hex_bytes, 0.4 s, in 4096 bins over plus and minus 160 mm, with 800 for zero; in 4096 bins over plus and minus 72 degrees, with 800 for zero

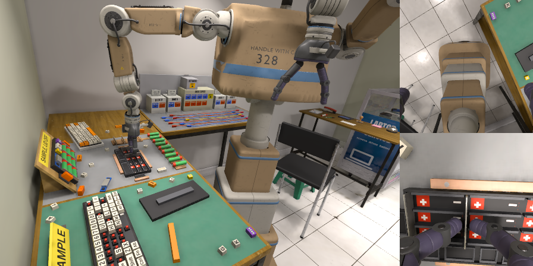R -246 456 808, -2 100 4, 51 4 -86, 8, tips 0 -13 145, 0 11 146. L 293 103 578, 0 100 0, -99 0 -10, 126, tips 0 75 146, 0 -74 147. Base. Camera 482, 4 38 92, 99 -11 0

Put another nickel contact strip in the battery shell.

7FC7D07458018007D5EA18007F780D8008117FF800800800800800800000800800800800800800800800800
